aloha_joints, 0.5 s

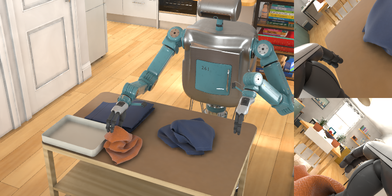R joints 55 17 -16 71 11 -40 14, 774 -267 901, 55 0 -83, 83 0 55, 60, tips 15 9 124, 21 84 125, 4 84 126. L joints 36 35 -20 133 28 -105 38, 474 229 888, 0 0 -100, -100 0 0, 96, tips 15 12 123, 21 -106 124, 4 -106 125. Torso joints 232. Base. Camera 2005 471 1829, -80 -37 -47, -42 91 0
[0.621, 0.611, -0.355, 2.326, 0.484, -1.830, 0.672, 1.00, 0.015, 0.012, 0.123, 0.021, -0.106, 0.124, 0.004, -0.106, 0.125, 0.955, 0.288, -0.288, 1.232, 0.183, -0.703, 0.250, 0.63, 0.015, 0.009, 0.124, 0.021, 0.084, 0.125, 0.004, 0.084, 0.126, 0.232, 0.000, 0.000, 0.000]

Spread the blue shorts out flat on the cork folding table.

[0.622, 0.611, -0.355, 2.327, 0.485, -1.832, 0.672, 1.00, 0.015, 0.012, 0.123, 0.021, -0.106, 0.124, 0.004, -0.106, 0.125, 1.086, 0.319, -0.314, 1.447, 0.269, -1.190, 0.275, 0.63, 0.015, 0.009, 0.124, 0.021, 0.085, 0.125, 0.004, 0.084, 0.125, 0.231, 0.000, 0.000, 0.000]
